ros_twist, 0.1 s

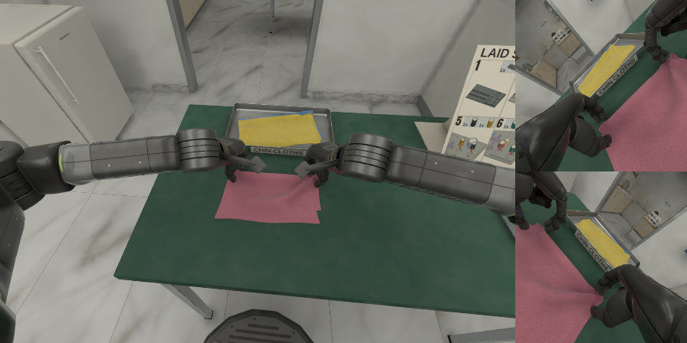R 477 -100 29, 5 0 -100, 95 31 4, 28, tips 15 25 124, 24 67 126, 6 70 126, -10 41 62, -21 39 58. L 475 104 27, 5 0 -100, -98 19 -5, 30, tips 15 -25 124, 24 -69 125, 6 -70 125, -10 -41 63, -21 -39 58. Base. Head 6 49. Camera 94 8 516, 62 6 -78, 10 -100 0

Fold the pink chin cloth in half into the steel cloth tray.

right_twist: {linear: {x: 0.000, y: 0.000, z: 0.000}, angular: {x: 0.00, y: 0.00, z: 0.00}}
right_gripper: {position: 0.031}
right_thumb: {thumb_x: 0.000, thumb_y: 0.000, thumb_z: 0.000}
right_index: {index_x: 0.000, index_y: 0.000, index_z: 0.000}
right_middle: {middle_x: 0.000, middle_y: 0.000, middle_z: 0.000}
right_ring: {ring_x: 0.000, ring_y: 0.000, ring_z: 0.000}
right_little: {little_x: 0.000, little_y: 0.000, little_z: 0.000}
left_twist: {linear: {x: 0.000, y: 0.000, z: 0.000}, angular: {x: 0.00, y: 0.00, z: 0.00}}
left_gripper: {position: 0.031}
left_thumb: {thumb_x: 0.000, thumb_y: 0.000, thumb_z: 0.000}
left_index: {index_x: 0.000, index_y: 0.000, index_z: 0.000}
left_middle: {middle_x: 0.000, middle_y: 0.000, middle_z: 0.000}
left_ring: {ring_x: 0.000, ring_y: 0.000, ring_z: 0.016}
left_little: {little_x: -0.002, little_y: 0.000, little_z: 0.010}
cmd_vel: {linear: {x: 0.000, y: 0.000}, angular: {z: 0.00}}
head: {pan: 0.00, tilt: 0.00}
